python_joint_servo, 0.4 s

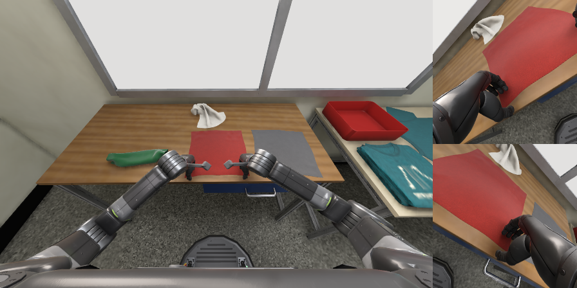R joints 31 34 -53 117 19 -87 56, 410 -125 860, -9 -1 -100, 100 4 -9, 40, tips 15 19 125, 21 74 125, 4 75 125, -12 75 122, -28 77 109. L joints 22 26 -42 117 12 -91 46, 404 115 861, -9 0 -100, -100 3 9, 40, tips 15 -20 124, 21 -74 125, 4 -74 125, -13 -75 122, -27 -77 109. Torso joints 356. Base. Head 0 49. Camera 72 0 1445, 66 0 -76, 0 -100 0
right.servo_j([0.542, 0.595, -0.927, 2.037, 0.335, -1.515, 0.972])
right.gripper.move(0.040)
right.move_thumb(0.015, 0.019, 0.125)
right.move_index(0.021, 0.074, 0.125)
right.move_middle(0.004, 0.075, 0.125)
right.move_ring(-0.012, 0.075, 0.122)
right.move_little(-0.028, 0.077, 0.109)
left.servo_j([0.381, 0.452, -0.733, 2.050, 0.210, -1.588, 0.799])
left.gripper.move(0.040)
left.move_thumb(0.015, -0.020, 0.124)
left.move_index(0.021, -0.074, 0.125)
left.move_middle(0.004, -0.074, 0.125)
left.move_ring(-0.013, -0.075, 0.122)
left.move_little(-0.027, -0.077, 0.109)
torso.move(0.356)
base.move(0.000, 0.000, 0.000)
head.move(-0.001, 0.849)

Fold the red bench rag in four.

right.servo_j([0.537, 0.594, -0.930, 2.033, 0.328, -1.508, 0.973])
right.move_index(0.022, 0.074, 0.125)
right.move_ring(-0.013, 0.075, 0.122)
right.move_little(-0.027, 0.077, 0.109)
left.servo_j([0.375, 0.453, -0.735, 2.045, 0.206, -1.578, 0.799])
left.move_thumb(0.015, -0.019, 0.124)
left.move_index(0.021, -0.075, 0.125)
left.move_middle(0.004, -0.075, 0.125)
